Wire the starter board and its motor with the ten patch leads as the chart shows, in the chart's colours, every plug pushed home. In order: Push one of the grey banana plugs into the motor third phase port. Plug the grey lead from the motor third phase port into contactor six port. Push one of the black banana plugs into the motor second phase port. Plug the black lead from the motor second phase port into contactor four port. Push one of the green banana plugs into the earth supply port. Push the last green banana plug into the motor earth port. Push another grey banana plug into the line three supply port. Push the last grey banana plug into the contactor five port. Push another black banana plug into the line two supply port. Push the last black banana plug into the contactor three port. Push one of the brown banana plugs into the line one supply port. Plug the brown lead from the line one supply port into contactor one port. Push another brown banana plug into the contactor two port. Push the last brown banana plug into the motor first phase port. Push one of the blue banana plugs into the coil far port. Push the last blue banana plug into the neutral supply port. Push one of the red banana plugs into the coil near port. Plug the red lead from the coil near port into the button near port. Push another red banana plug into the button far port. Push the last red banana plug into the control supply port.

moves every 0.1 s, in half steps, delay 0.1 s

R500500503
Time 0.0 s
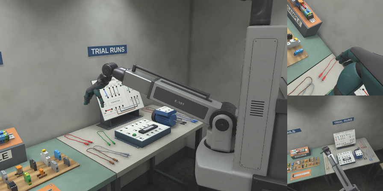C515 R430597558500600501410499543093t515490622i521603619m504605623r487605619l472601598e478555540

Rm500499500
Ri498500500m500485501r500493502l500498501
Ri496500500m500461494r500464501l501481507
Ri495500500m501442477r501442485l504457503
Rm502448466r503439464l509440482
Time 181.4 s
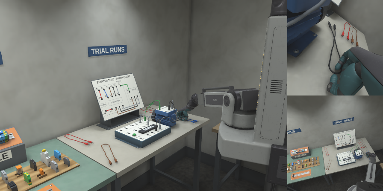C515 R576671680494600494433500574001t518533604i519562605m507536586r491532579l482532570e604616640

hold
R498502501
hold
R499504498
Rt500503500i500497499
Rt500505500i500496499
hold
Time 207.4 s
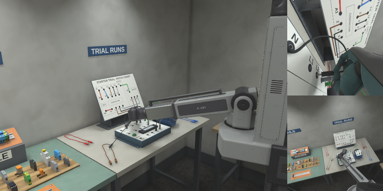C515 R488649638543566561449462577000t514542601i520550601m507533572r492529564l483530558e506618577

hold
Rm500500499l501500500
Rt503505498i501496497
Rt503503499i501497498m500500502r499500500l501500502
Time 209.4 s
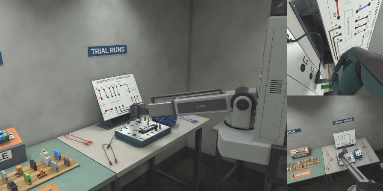C515 R488644639538570561440469574000t517537604i520557603m506534582r492530572l482531565e509613578

R500486523465446495500t500497500i499504501r500501503l500501502
R499488524465444495500t500499499r500501503l500501502
R500492526465444495500l500501502
R499494527465444495500r500500502l500501502
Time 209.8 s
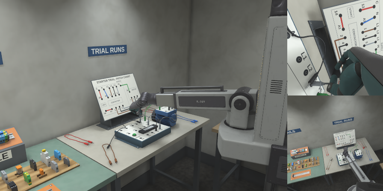C515 R487642643520583553414489550002t517533604i519563605m506536586r492532576l482532568e523600590

R498496530463444496500
R495498529463444496500
R495500529463444496500l501500502
R496504527463444496500
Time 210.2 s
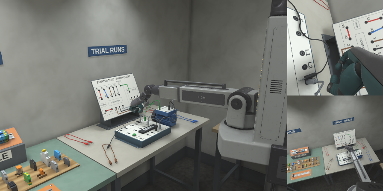C515 R487641647507592538402501518002t517533604i519563605m506536586r492532578l481533569e530593610

R496508527463444496500
R496510527465444495500
R495514525464444493500
R495522519467448494500
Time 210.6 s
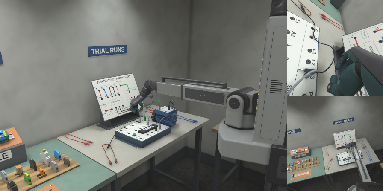C515 R486643653500599512404504471002t517533604i519563605m506536586r492532578l482532570e528591636

R497534513476464496500
R499540508485480497500
R500526503
R498508501
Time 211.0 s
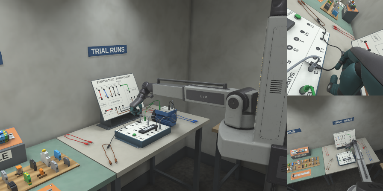C515 R486650655502600497414500450002t517533604i519563605m506536586r492532578l482532570e523598653

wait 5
R499500498
hold
hold
R501506492
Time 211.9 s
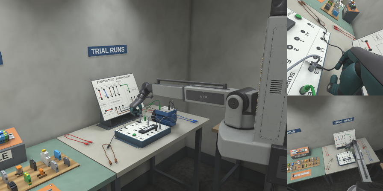C515 R486650654502600497414500450002t517533604i519563605m506536586r492532578l482532570e522599654

R501514482
R501516479499498498500
R501516479
R502516480497500500500
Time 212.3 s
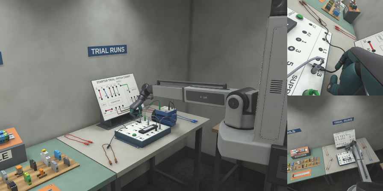C515 R486653651503600496414500449002t517533604i519563605m506536586r492532578l482532570e522601651

R502518480
R501520486
R501522492
R499520496
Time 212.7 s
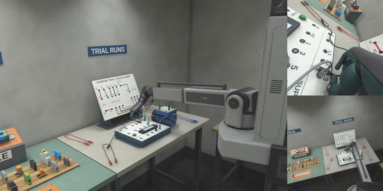C515 R486656647503600495414500449002t517533604i519563605m506536586r492532578l482532570e523604648

R499518498
R498516501
R498516501
Rt500501500
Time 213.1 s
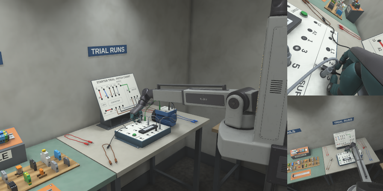C515 R486660647503600495414500449002t517533604i519563604m506536586r492532578l482532570e523608647

Ri499500501
Rt500504501i500496501
hold
Rt500504501i500496500
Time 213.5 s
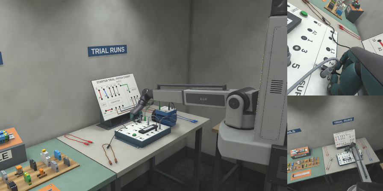C515 R486660646502600495414500449000t517534603i519561603m506536586r492532578l482532570e523608647

Ri501496500
Ri501496500
R498510501t501502501i501496500
Rt500502501i500496499
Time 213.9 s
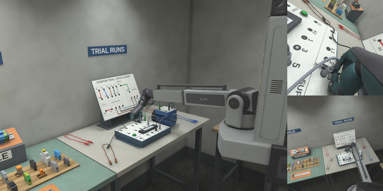C515 R486661647503600495414500449000t517538602i520556603m506536586r492532578l482532570e523608647

Rt500503501i500496499
Rt500503502i500496499
Rt500503502
Ri501496499
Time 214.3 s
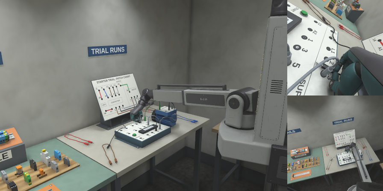C515 R486661647503600495414500449000t517540603i520553603m507536586r492532578l482532570e523608647

hold
Rt501503501
Rt500503501
hold
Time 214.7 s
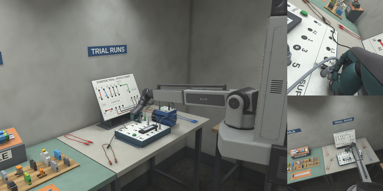C515 R486661647503600495414500449000t517540603i520553603m506536586r492532578l482532570e523608647

hold
Rt500499500i500498498
Rt500502499i500496497m500500498r500499498l501500499
Rt501505498i501494496m500498496r500499496l501499496
Rt501506498i501494496m500498496
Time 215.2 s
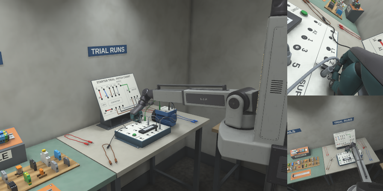C515 R486661647503600495414500449000t517540602i520552602m507536585r492531578l482532570e523608647

R498502501m500498496r500499496l502499496
R499496498m500498496r500499496l502500496
R500486500m500499496r500499496l501500496
R500474500t500503499i498496497m500499496r500499496l501499496
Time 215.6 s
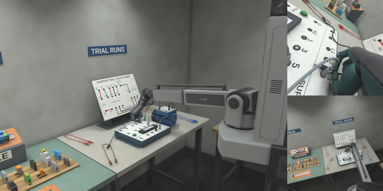C515 R486660646503600495414500449000t518541602i523551602m507533580r492530573l484531564e523608647

R500470503t500501500i498498498m500499496r500499496l500499496
R498474501m500500497r500499496l500500498
R498486501r500500497l500501500
R500494500l500501502
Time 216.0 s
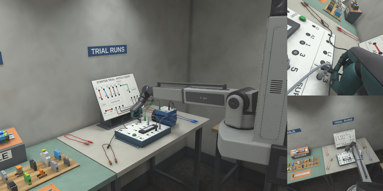C515 R486655647503600495414500449000t517540603i520553603m507532576r492529569l483531560e523603647

hold
Rm500500501
hold
R497496500502502499500
R496476498507508499500
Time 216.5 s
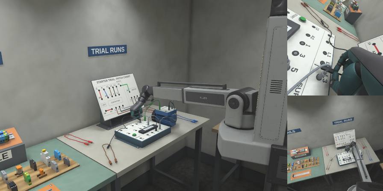C515 R486654647503600495414500449000t517540603i521553603m507533576r492529569l483531561e523603647

R495454494514518499500
R489456486527534499500
R484468480537546498500
R478478476543552499500t501503499i500496497
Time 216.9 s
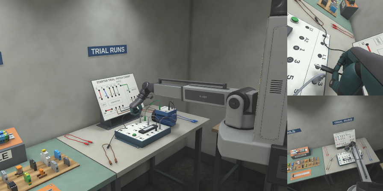C515 R485648646503600503409504458000t517540603i521553603m507533576r492529569l483531561e524595638

R477482475544554498500i500495497m500500498r500500498l501500500
R483480475546556499500t501504498i501494496m500500497r500500497l501500499
R492480478546554499500m500500496r500500496l501500498
R507482487546554499500t501505498m500500496l501500498
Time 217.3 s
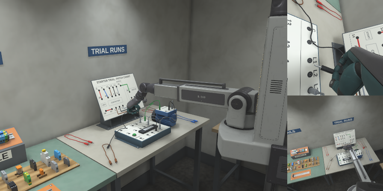C515 R481642642513593533401512504000t517540603i520552603m507533575r492529568l483531560e522590611

R519488498544554498500i501494495r499500496l500500498
R527492504544554498500
R529496507546554496500m500500499
R528504509546554496500t501506498r500500498
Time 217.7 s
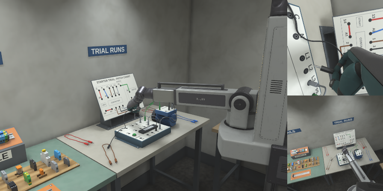C515 R486638641531579552411505546000t517541603i520552603m507533571r492529565l483531557e517594592

R526512510544552498500
R519530508534538498500
R511544504520522499500
R507534502509510498500
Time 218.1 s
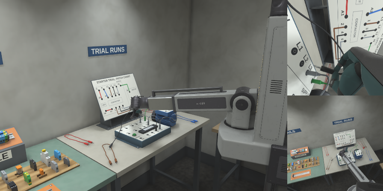C515 R491639643550564559430489571000t517541603i520552603m507533570r492529564l483531557e509606583

hold
Rt501503499i501495497
Rt501501500i501497498m500500501r500501500l501500502
Rm500500503r500501501l501500503
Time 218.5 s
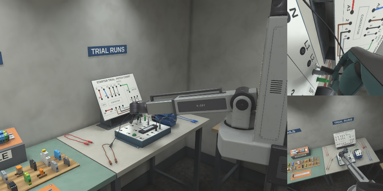C515 R493645643554560559435485575000t517541603i520552603m507533570r492529564l483531557e508611583

Rm500500504r499501502l501500504
Rm500500504r499500502l501500504
R500502503
R500508503502502506500m500501502
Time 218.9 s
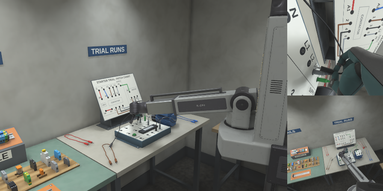C515 R493645643554560559435485575000t517540603i520552603m507533574r492530567l483531560e508611583

R498512501506504511500
R498512501505504509500l501500502
R498512501
R498510501r500500499
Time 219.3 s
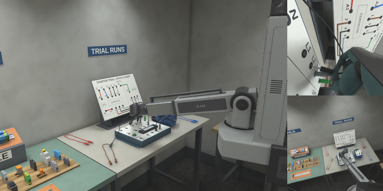C515 R492646643552561560438480575000t517540603i520552603m507533576r492529568l483531561e508614583

R498508501r500500499
R500506500
R500506500
R495502497497500503500
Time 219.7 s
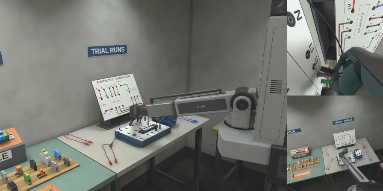C515 R492648643552561560438480576000t517540603i520552603m507534576r492529569l483531561e508615582

R490496490492500506500
R488496489491500508500t501502499i500496497
R488500489492500506500t501503499m500500499r500500498l501500500
R488504489492500506500t501502499
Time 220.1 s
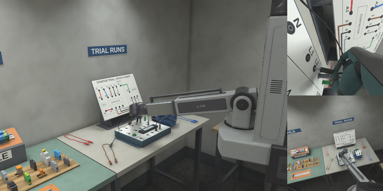C515 R491648641550565557439480576000t517540603i520553603m507534576r492529569l483531561e507613582

R490508490492500506500t502503499
R494514499494500505500t502504499i501495496m500499498r500500497l501500499
R499516506i501494496m500499497r500500496l500500498
R503516507t503505498m500499496
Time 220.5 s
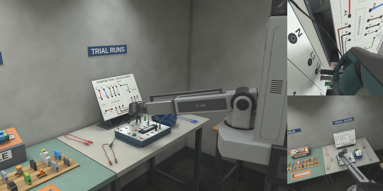C515 R489648639547570554439482577000t516541602i520553603m507533575r492529568l483531560e507612581

R503512507i502493495r499500496l500500498
R501510504m500500498
R497510500m500500498
hold
